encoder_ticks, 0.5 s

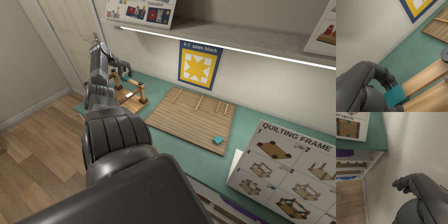R joints 119 101 -112 137 -105 82 -133, 277 -376 204, -25 4 -97, 95 -16 -26, 96, tips 15 -12 123, 21 106 124, 4 106 125, -13 107 122, -28 104 102. L joints -15 66 75 42 57 -78 -50, 149 859 152, 0 2 -100, -90 -43 -1, 32, tips 15 -21 124, 24 -68 126, 6 -68 125, -10 -43 56, -22 -42 51. Torso joints 365. Base. Head 62 46. Camera 28 73 618, 32 61 -72, 88 -47 0
3397,3199,772,3609,849,2987,532,96,15,-12,123,21,106,124,4,106,125,-13,107,122,-28,104,102,1879,2802,2900,2522,2700,1160,1478,32,15,-21,124,24,-68,126,6,-68,125,-10,-43,56,-22,-42,51,365,0,0,2048,2753,2569

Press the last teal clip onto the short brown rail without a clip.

3397,3199,772,3609,849,2986,532,96,15,-12,123,21,106,124,4,106,125,-13,107,122,-28,104,102,1878,2804,2901,2523,2700,1157,1480,44,15,-17,124,24,-76,126,6,-76,125,-10,-41,62,-21,-40,57,365,0,0,2048,2754,2569
